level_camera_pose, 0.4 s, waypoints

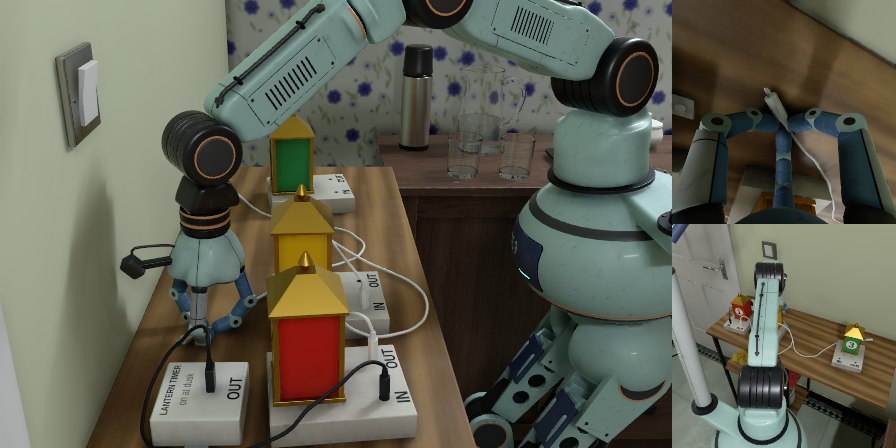R -158 494 775, -3 100 2, 9 -2 100, 10, tips 0 -15 133, 13 7 133, -9 5 133. Base. Camera 493, 0 40 92, 100 -1 0
R461623444497600502509498600010t500500500i500500500m500500500 B500500500

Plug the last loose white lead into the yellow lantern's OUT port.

R460624444497600502509498600006t500499500m507496500
